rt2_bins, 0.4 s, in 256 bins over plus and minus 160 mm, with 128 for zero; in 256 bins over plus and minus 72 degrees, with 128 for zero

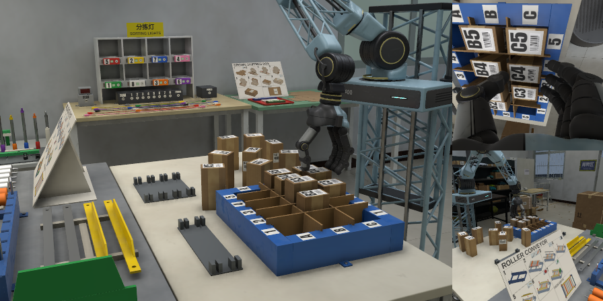R 541 142 162, 12 -4 -99, -94 31 -13, 73, tips 0 -49 176, 30 46 178, 0 47 178, -30 41 178. Camera 1575 1032 548, -59 -77 -25, -79 61 -2

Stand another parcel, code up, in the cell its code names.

0 154 98 163 128 129 106 146 128 130 128 128 128 128 128 127 128 128 127 128
